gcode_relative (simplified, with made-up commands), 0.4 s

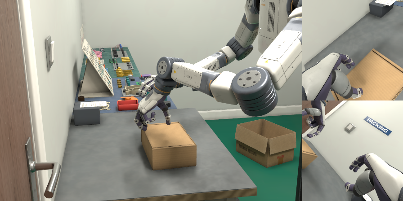R 529 -244 131, 70 28 -65, 52 42 74, 39, tips 15 21 124, 24 75 125, 6 75 125, -9 41 65, -22 39 59. L 519 39 121, -27 -16 -95, -95 22 23, 67, tips 15 -6 125, 24 -88 125, 6 -88 125, -10 -41 65, -22 -39 59. Base. Camera 644 1303 582, -8 -95 -28, -100 9 -2

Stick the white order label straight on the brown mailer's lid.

T1 G91 G1 X25.9 Y-36.5 Z-9.3 A3.0 B-1.1 C-6.9 S29.5
T1 M100 (thumb) -0.4 4.3 -0.2
T1 M100 (index) -0.2 -4.3 0.5
T1 M100 (middle) 0.0 -4.2 0.1
T2 G91 G1 X-1.8 Y20.0 Z5.6 A1.6 B-4.1 C-14.3 S54.6
T2 M100 (thumb) 0.2 -5.1 0.0
T2 M100 (index) -0.1 4.9 0.0
T2 M100 (middle) 0.0 5.1 0.0
T2 M100 (ring) 0.0 0.0 1.5
